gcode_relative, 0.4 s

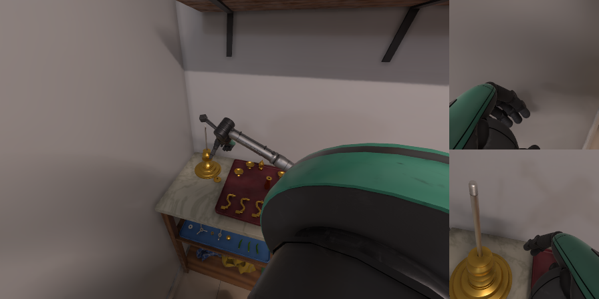R 505 -469 177, 33 16 -93, 27 -96 -7, 96, tips 15 -12 123, 23 106 124, 6 106 125, -10 40 66, -21 39 59. L 268 230 -13, -3 4 -100, -100 5 3, 39, tips 15 -20 124, 21 -74 125, 4 -74 126, -12 -75 122, -28 -76 109. Base. Head -46 34. Camera 71 -64 602, 57 -59 -57, -72 -70 1

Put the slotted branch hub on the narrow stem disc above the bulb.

T1 G91 G1 X-50.1 Y-34.7 Z-13.5 A-0.5 B0.1 C-4.4 S82.8
T1 M100 (thumb) -0.1 11.1 1.0
T1 M100 (index) 0.2 -10.6 1.3
T1 M100 (middle) -0.1 -9.3 0.0
